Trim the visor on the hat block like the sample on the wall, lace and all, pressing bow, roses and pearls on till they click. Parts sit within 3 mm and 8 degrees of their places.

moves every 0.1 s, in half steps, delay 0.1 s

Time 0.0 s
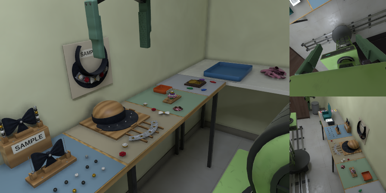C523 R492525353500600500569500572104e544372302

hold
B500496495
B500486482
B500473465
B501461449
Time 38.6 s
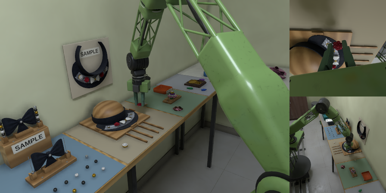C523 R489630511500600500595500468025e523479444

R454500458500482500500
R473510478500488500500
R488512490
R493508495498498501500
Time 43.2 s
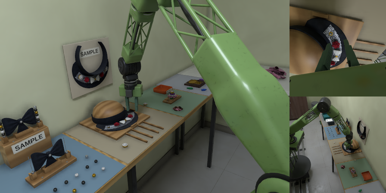C523 R482633507500600500598500479034e517480443

R534506595500504500500
R534506595500506500500
R534502593
R532504589502504499500
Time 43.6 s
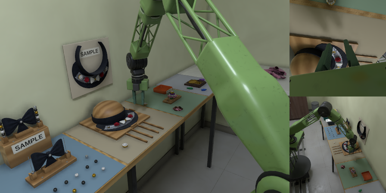C523 R490633526500600499597500476034e523487452

R526504570502504499500
R517502547
R509502527
R505500515
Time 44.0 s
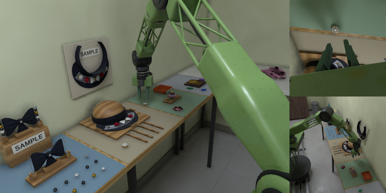C523 R496633541500600499596500473034e527495460

hold
R501500502
hold
hold
hold
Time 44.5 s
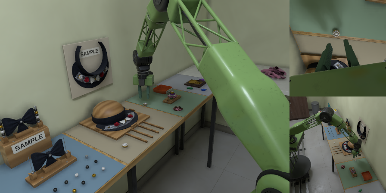C523 R496633544500600500596500473034e528496461

R504520512500502500500
R505538522500504500500
R505550522500504500500
R503544514
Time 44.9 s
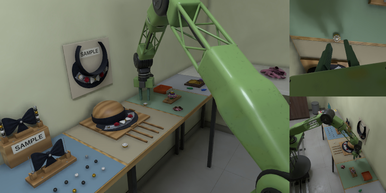C523 R497639547500600500596500472034e528499463

R502538508
R500528504
R500512500
hold
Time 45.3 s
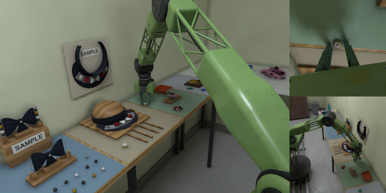C523 R497646548500600500596500471034e527505467

hold
R499500498500500500466
hold
R500500500
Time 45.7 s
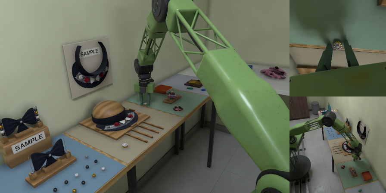C523 R497646548500600500596500471028e527505467

hold
hold
hold
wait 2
R499466498
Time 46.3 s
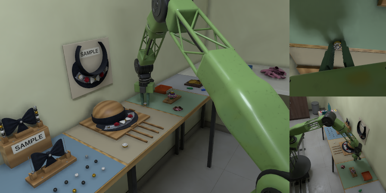C523 R497646548500600500596500471021e527505467

R496434493
R481428463500492500500
R465450430500484500500
R454468409500478500500
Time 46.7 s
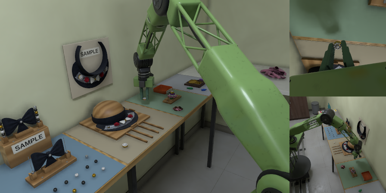C523 R496636545500600500596500473021e527498462

R453476403500476500500
R452484401498476501500
R453484403498478501500
R466496428498484501500
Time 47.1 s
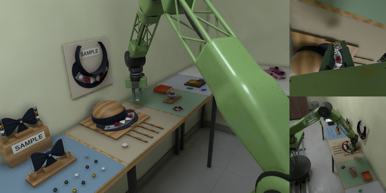C523 R486630524500600501600500490021e521486450

R477510455499490498500
R489514479499494498500
R492506488
R498502496
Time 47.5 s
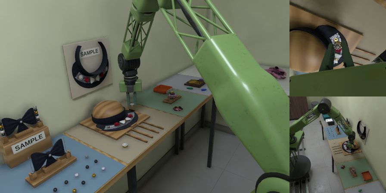C523 R480631513500600500600500499021e517482444

hold
R500500500
hold
R500500500
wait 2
R496520500
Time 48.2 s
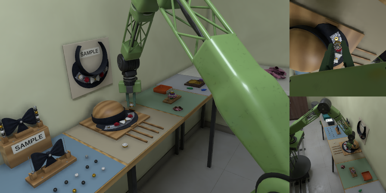C523 R480631513500600500600500499021e516482444

R493538499
R493544499
R496532497
R497522499
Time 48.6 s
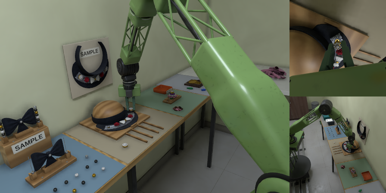C523 R479637512500600500600500499021e514486446

R500518500
R500514500
R500514500
R500518500
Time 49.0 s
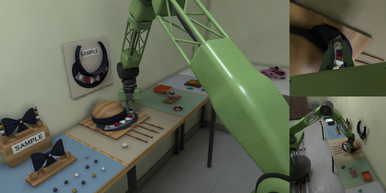C523 R478641512500600500600500499021e513488448

R500524500
R500530500
R500532500
R500534500
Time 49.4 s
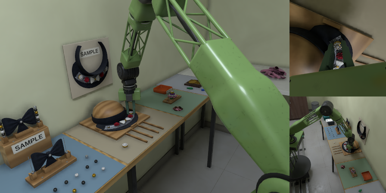C523 R478642512500600501600500499021e513489448

R500532500498498501500
hold
hold
R500516500
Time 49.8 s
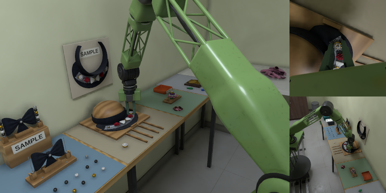C523 R478642512499600500600501500021e513489449

R500506500
R500500500
R500496500
R500494500
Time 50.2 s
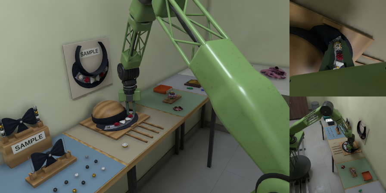C523 R478642512500600500600500500021e513489448

hold
hold
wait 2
R500502500
R500504500500500500510
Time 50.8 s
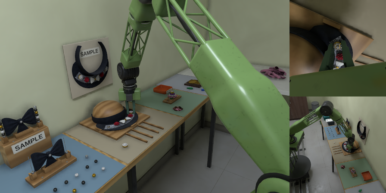C523 R478642512500600500600500500021e513489448

R500504500500500500505
hold
hold
hold
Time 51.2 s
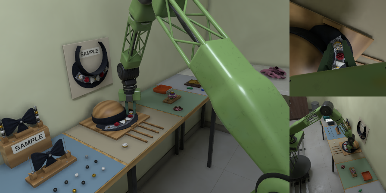C523 R478642512500600500600500500026e513489448

hold
R504476500
R512450496500502500507
R524444472500510500500
R532460443500520500500
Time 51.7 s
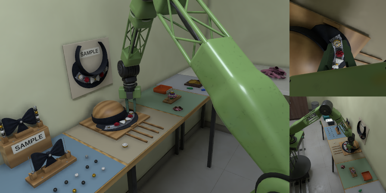C523 R479637512500600500600500499027e515485446

R520478416500526500500
R501492401500530500500
R487504395497534499500
R482504395497534499500
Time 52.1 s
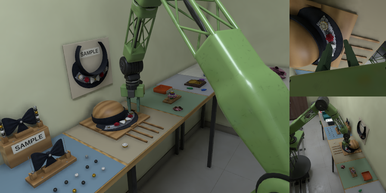C523 R483632496500600501598501482033e517475436

R480502394500532500500
R479504392500532500500
R480504394498534501500
R479504396498534501500
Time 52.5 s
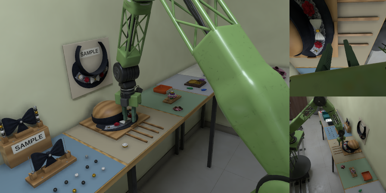C523 R479632473500600501591501458033e511468426

R481502395500532500500
R480502398499530498500
R484502420497524499500
R490504445498518501500
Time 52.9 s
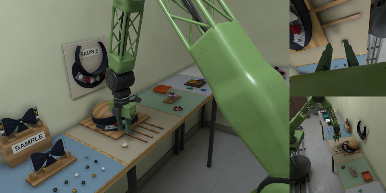C523 R475633451500600501578501437033e505464415

R495502469498510501500
R495500482500506500500
R497500495
R499500498
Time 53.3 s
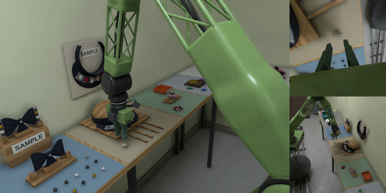C523 R473633442500600500572500430033e502463410

hold
hold
hold
R507520505500498500500
R514540511500496500500
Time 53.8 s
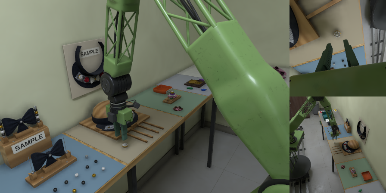C523 R473633442500600500571500430033e502463410

R513550513499496498500
R511544508500496500500
R504536503
R503526501
